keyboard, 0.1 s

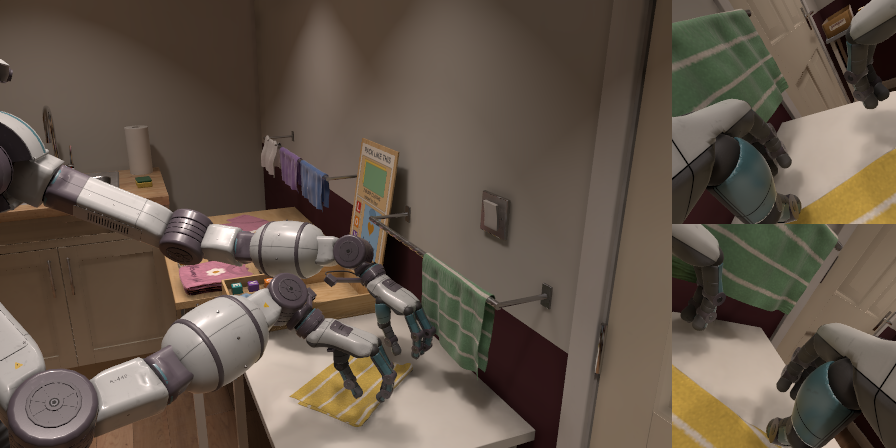R 57 668 976, 26 96 -6, 89 -27 -37, 35, tips 22 30 154, 30 86 155, 6 86 155. L 149 665 1125, 19 96 -20, -74 27 61, 35, tips 21 -30 153, 30 -86 154, 6 -86 154. Base. Camera 1543, 0 31 95, 100 1 0

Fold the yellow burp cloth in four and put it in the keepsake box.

R> a2 r7 w2 q3 j1 L> a9 r7 w5 q3 j1
